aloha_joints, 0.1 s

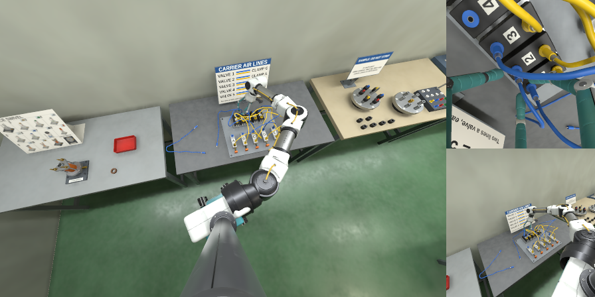R joints 82 63 -97 71 107 -70 -95, 592 -499 109, 6 29 -96, -16 95 27, 37, tips 0 -36 200, 17 10 199, -17 10 200. Torso joints 501. Base. Head -28 69. Camera 26 -38 1139, 32 -16 -93, -46 -89 0
[1.430, 1.101, -1.687, 1.248, 1.875, -1.225, -1.664, 0.21, 0.000, -0.036, 0.200, 0.017, 0.010, 0.199, -0.017, 0.010, 0.200, 0.501, 0.000, 0.000, 0.000, -0.482, 1.200]

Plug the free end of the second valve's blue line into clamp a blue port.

[1.430, 1.101, -1.687, 1.248, 1.875, -1.225, -1.663, 0.24, 0.000, -0.044, 0.200, 0.018, 0.010, 0.199, -0.017, 0.010, 0.200, 0.501, 0.000, 0.000, 0.000, -0.482, 1.200]
